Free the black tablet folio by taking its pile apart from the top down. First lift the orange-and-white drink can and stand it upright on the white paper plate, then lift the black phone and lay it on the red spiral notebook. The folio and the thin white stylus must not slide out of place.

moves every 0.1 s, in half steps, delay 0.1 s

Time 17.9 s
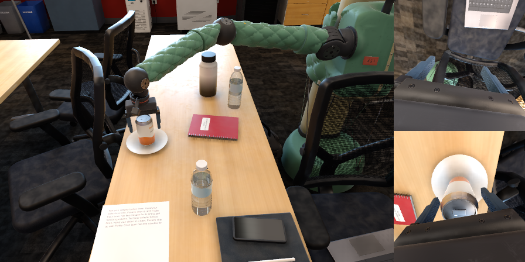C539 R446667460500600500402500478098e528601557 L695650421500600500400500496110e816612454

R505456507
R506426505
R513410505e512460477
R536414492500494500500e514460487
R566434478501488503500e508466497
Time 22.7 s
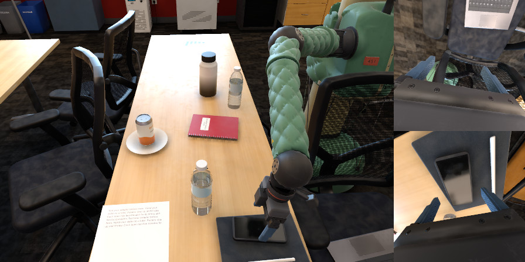C539 R542669358479598500496500400098e576586481 L695650421500600500400500496110e816612453

R503536504500504500500e520538470
R503532504500504500500e530528464
R504522502e532524465
R503510504500502500464e526524471
R502502505e519526476
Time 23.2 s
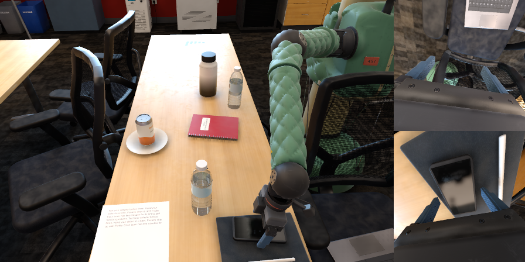C539 R542678358479598501494500400098e578588478 L695650421500600500400500496110e816612453

R501498503
hold
R503496504
hold
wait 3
R501478503
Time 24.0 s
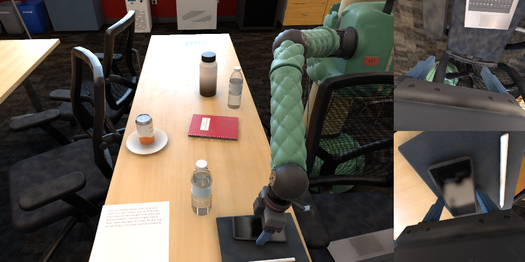C539 R542679358480598501493500400075e579587478 L695650421500600500400500496110e816612453

R501456507
R501430523
R499418545
R495438579e466452552
R491470604e453456568
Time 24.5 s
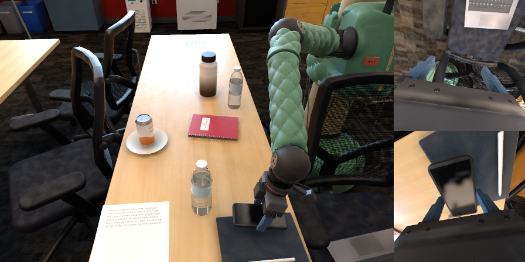C539 R541667364479598501493500400075e576580484 L695650421500600500400500496110e816612453

R489492616500502500500e448462579
R492496615
R492496615
R491494617503502499500
R488494618503504499500e455490582
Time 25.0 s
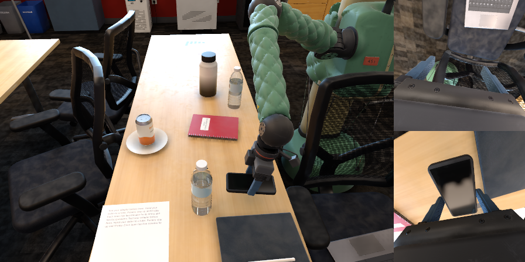C539 R539666393479598501492499400075e560566509 L695650421500600500400500496110e816612453

R487494617e460492581
R483494615502502501500e460500585
R479496618502502501500e458506589
R479496613e477488578
R477494614502502501500e494470571
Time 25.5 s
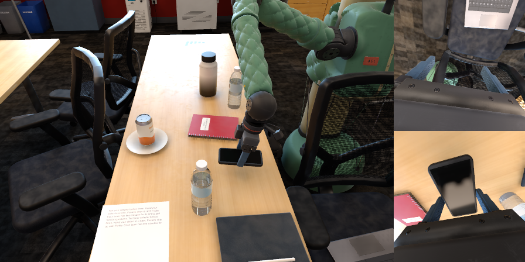C539 R534666422479598501490499400075e547563537 L695650422500600500400500496110e816612453

R474492615e495474574
R472492614502502501500e489486578
R468496614500504500500e491490579
R464496612e497488575
R463494614e502484573
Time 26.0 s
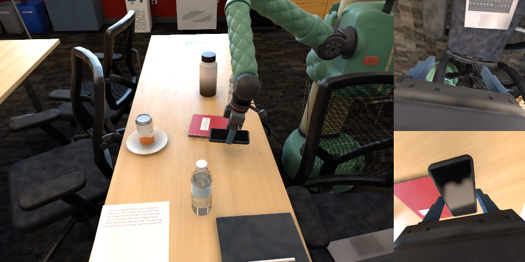C539 R527666450479598502488499401075e545556562 L695650422500600500400500496110e816612453

R464492612502502501500e509480570
R463494614e513478566
R466498609e511486562
R473512587e497508550
R480528564e488522528
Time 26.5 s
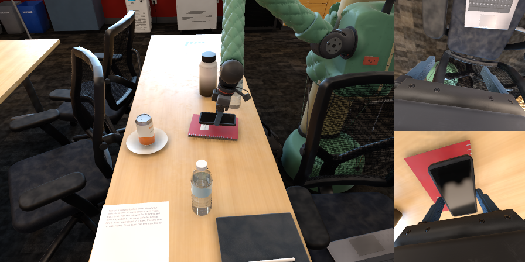C539 R517666478479598502487499401075e548549584 L695650421500600500400500496110e816613453

R490534533
R496524512
R502510501
hold
R503494504
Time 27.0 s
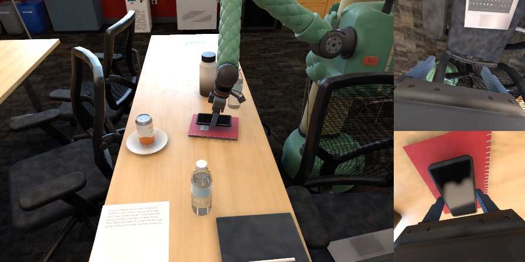C539 R515673484479598503487500401075e547552589 L695651421500600500400500496110e816613453

hold
hold
hold
R501496498
R502496496
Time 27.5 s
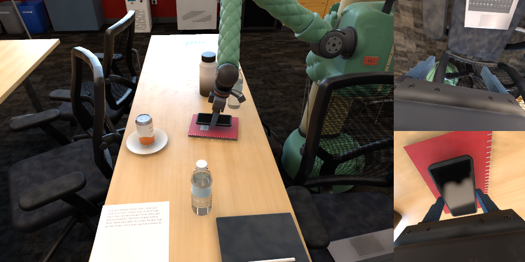C539 R515673484479598503487500401075e547551589 L695650421500600500400500496110e816613453

hold
hold
hold
R504506502
R505516503
R505522503
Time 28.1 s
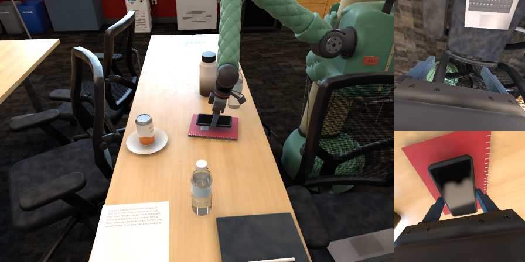C539 R515675483479598503487500401075e547552588 L695650421500600500400500496110e816613453

R502518501
R502514501
R501510503
R503504504
hold
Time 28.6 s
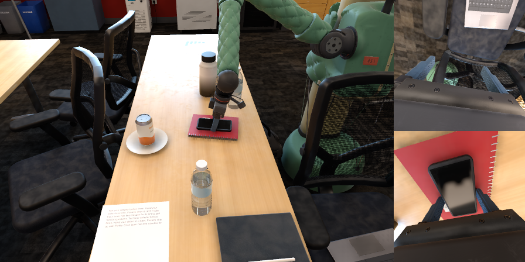C539 R516680483479598503487500401075e545555587 L695650421500600500400500496110e816613453

hold
hold
R501500503500502500523
hold
R502498501500500500500
hold
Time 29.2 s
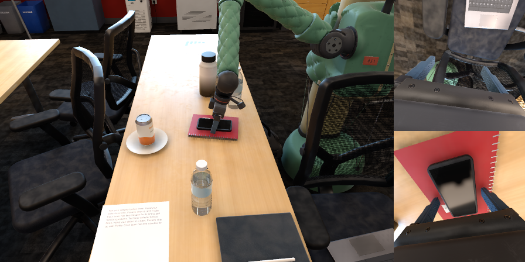C539 R516680483480598503486500401098e545555586 L695650421500600500400500496110e816613453

R502488501
R501476503
R501456503500500500512e506490497
R502436501
R502418501
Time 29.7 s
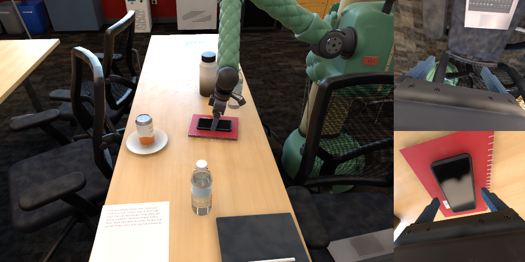C539 R515675483480598503487500401098e546553588 L695650421500600500400500496110e816613453

R502408501
R501406503e517478511
R502414501
R502426501
R502448501
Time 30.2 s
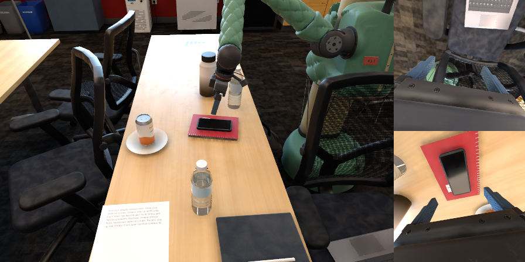C539 R516653483480598503487500401110e552545594 L695650421500600500400500496110e816613453

R499466502
R501482503
hold
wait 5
R503496504
hold
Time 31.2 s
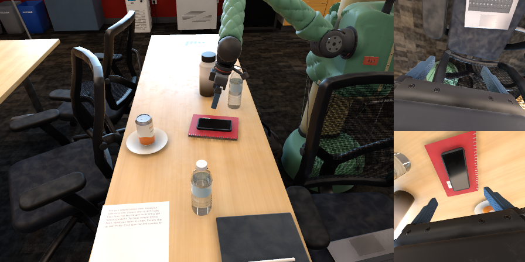C539 R516647483480598503487500401110e553544596 L695650421500600500400500496110e816613453

hold
hold
hold
hold
hold
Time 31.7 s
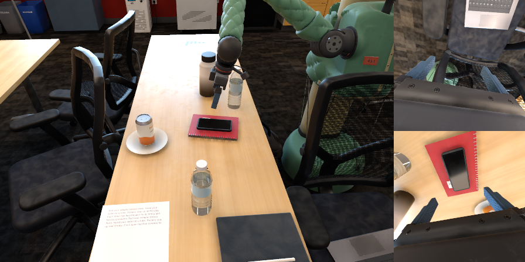C539 R516647484480598503487500401110e553544597 L695650421500600500400500496110e816613453

hold
hold
hold
hold
hold
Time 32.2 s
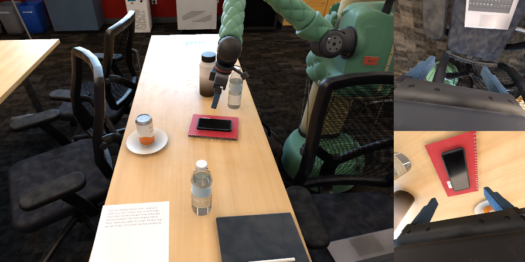C539 R516647484480598503487500401110e553544597 L695650421500600500400500496110e816613453

done
